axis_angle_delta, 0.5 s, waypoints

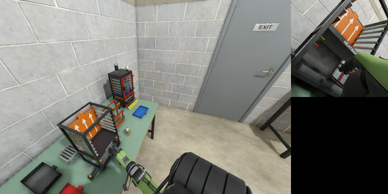R 492 -168 766, 77 -1 -64, 64 2 77, 83, tips 16 7 127, 24 104 125, 6 106 125, -10 40 66. Base. Head -46 34. Camera 109 -63 1482, 58 -60 -55, -72 -70 0

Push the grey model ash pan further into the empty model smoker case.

position: -0.5 -0.9 -1.9; rotation: -0.20 0.97 -0.11 2.4; gripper: 9.4; thumb: -0.1 -1.0 -0.4; index: 0.0 -1.1 0.0; middle: 0.0 -1.1 0.0; ring: 0.0 0.0 -0.1
base: 0.0 0.0 0.0
